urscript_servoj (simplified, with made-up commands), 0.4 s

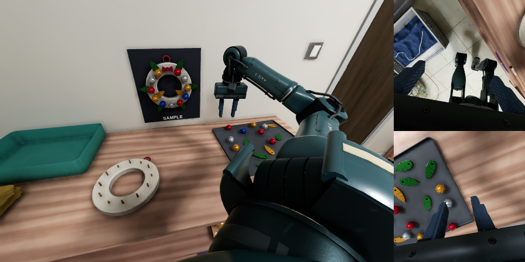R joints 143 96 -120 98 -91 114 -129, 324 -542 230, 1 1 -100, 75 67 1, 39. L joints 140 49 -108 110 -53 98 -121, 362 206 346, 0 0 -100, 0 -100 0, 110. Torso joints 341. Base. Head -50 35. Camera 86 -68 506, 53 -63 -57, -77 -64 0
right: servoj([2.5042, 1.6820, -2.0895, 1.7166, -1.5949, 1.9845, -2.2431])
right: rq_move(165)
left: servoj([2.4372, 0.8558, -1.8885, 1.9257, -0.9334, 1.7190, -2.1134])
left: rq_move(0)
set_torso([0.341])
set_base([0.000, 0.000, 0.0000])
set_head([-0.8740, 0.6119])

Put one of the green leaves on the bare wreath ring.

right: servoj([2.2116, 1.7900, -1.8409, 1.5359, -1.7205, 1.9186, -2.3850])
left: servoj([2.4377, 0.8557, -1.8884, 1.9253, -0.9333, 1.7200, -2.1135])
